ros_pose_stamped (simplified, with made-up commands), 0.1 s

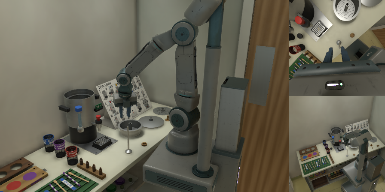R 374 2 222, 13 -15 -98, -75 -66 0, 26. Base. Camera -273 1097 842, 41 -83 -38, -90 -44 -1
pose: {position: {x: 0.3742, y: 0.0015, z: 0.2218}, orientation: {x: 0.908, y: -0.408, z: 0.089, w: 0.040}}
gripper: {position: 0.0264}
base: {forward: 0.0000, left: 0.0000, turn_left: 0.000}

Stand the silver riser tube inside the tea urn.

pose: {position: {x: 0.3601, y: 0.0054, z: 0.1988}, orientation: {x: 0.886, y: -0.456, z: 0.080, w: 0.039}}
